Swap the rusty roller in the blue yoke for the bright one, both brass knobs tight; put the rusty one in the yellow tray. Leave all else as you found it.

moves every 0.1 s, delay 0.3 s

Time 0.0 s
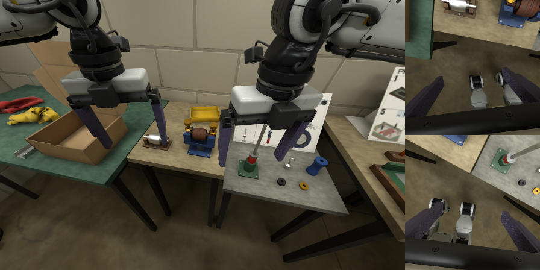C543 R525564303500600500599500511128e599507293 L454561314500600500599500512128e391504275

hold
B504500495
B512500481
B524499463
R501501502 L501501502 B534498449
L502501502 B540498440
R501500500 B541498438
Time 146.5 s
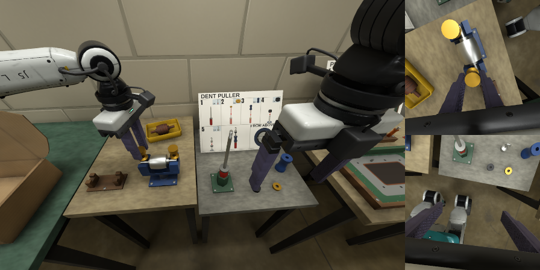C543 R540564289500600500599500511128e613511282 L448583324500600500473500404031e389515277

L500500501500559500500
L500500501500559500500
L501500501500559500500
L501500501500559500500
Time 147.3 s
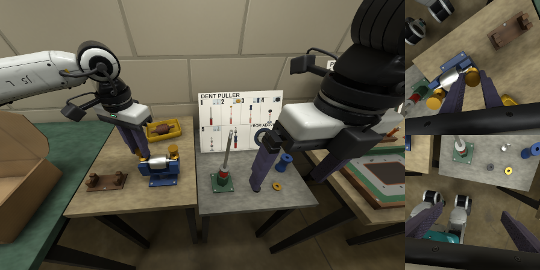C543 R540563289500600500599500511128e613511282 L448583324500600500411500546031e388520278

L501499501500559500500
L501499500500559500500
L501499500500559500500
L501499500500560500500e501501501
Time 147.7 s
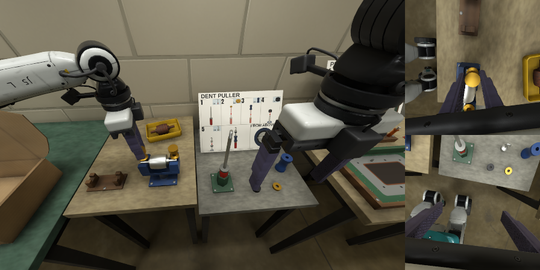C543 R540563289500600500599500511128e613511282 L448583324500600500480500598031e388521278

L501499500500560500500
L501499500500559500500
L501499500500559500500
L501499500500559500500
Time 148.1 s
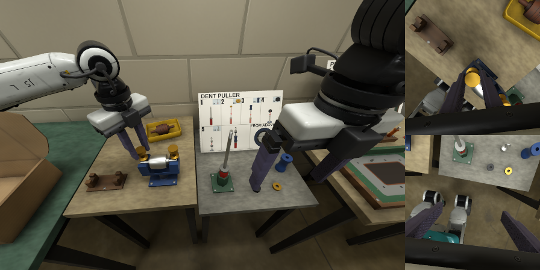C543 R540563289500600500599500511128e613511281 L448583324500600500564500577031e388523278

L501499500500559500500e500500500
L501499500500559500500
L501499500500555500510
L500499500500534500509
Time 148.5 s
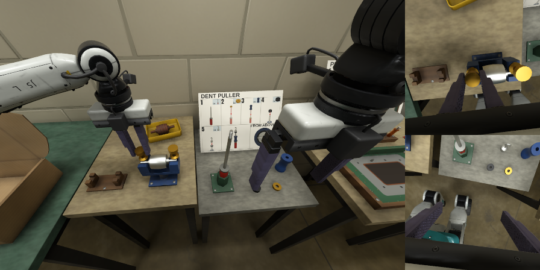C543 R540563289500600500599500511128e613511281 L448583324500600500600500499031e388525279

L500499500500509500500
L500499500500479500500
L500499500500456500500
L500500500500445500500
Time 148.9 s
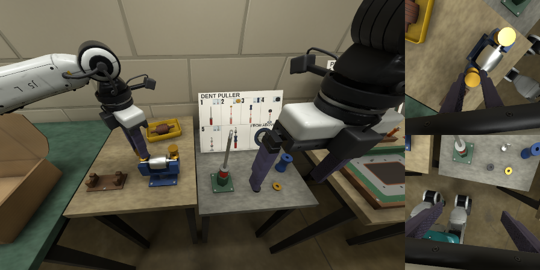C543 R540563289500600500599500511128e613511281 L448583324500600500574500433031e388526279

L500501500500442500500e500493499
L500500500500441500500
L500500500500441500500
L500500499500441500500
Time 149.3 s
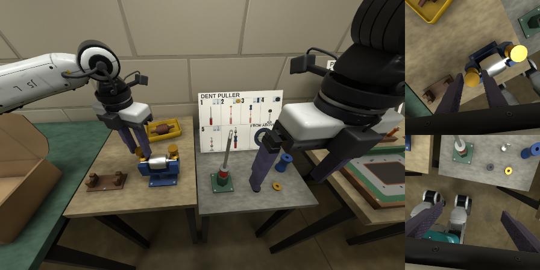C543 R540563289500600500599500511128e613511282 L448582324500600500598500479040e388525279

L500500500500441500500
L500500500500441500500
L500500500500440500500
L500500500500440500500e499493498
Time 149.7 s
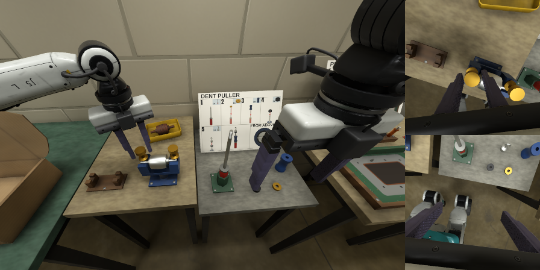C543 R540563289500600500599500511128e613511282 L448582324500600500578500563040e388523279

L500500500500441499500
L500500500500441500500
L500500500500441500500
L500500500500441500500
